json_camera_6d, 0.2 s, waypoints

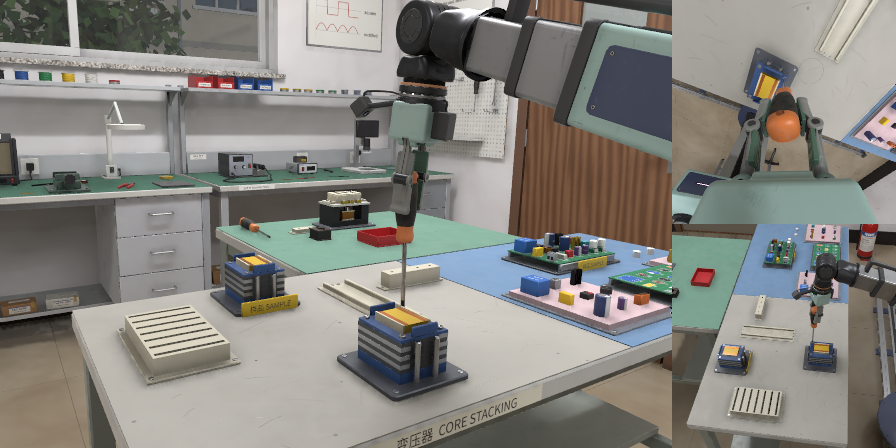R 100 -33 771, -11 96 25, 52 -16 84, 32. Base. Camera 343, 2 -98 -19
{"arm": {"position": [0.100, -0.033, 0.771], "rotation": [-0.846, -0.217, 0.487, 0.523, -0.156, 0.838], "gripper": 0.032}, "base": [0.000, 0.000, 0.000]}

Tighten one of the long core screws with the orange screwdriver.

{"arm": {"position": [0.101, -0.033, 0.771], "rotation": [-0.921, -0.189, 0.339, 0.371, -0.172, 0.912], "gripper": 0.000}, "base": [0.000, 0.001, 0.000]}
